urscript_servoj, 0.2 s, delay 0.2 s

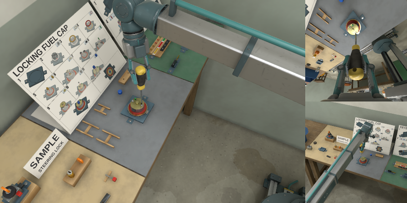R joints 31 94 209 208 12 -108 -141, 773 -384 209, -11 31 -94, -93 -37 -1, 32. Torso joints 703. Base. Camera 748 157 828, -2 -58 -81, -100 2 1
servoj([0.5447, 1.6337, 0.209, 0.208, 0.2171, -1.8904, -2.4538])
rq_move(170)
set_torso([0.703])
set_base([0.000, 0.000, 0.0000])

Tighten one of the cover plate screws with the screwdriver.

servoj([0.5692, 1.6268, 0.195, 0.195, 0.3071, -1.7638, -1.9929])
rq_move(203)
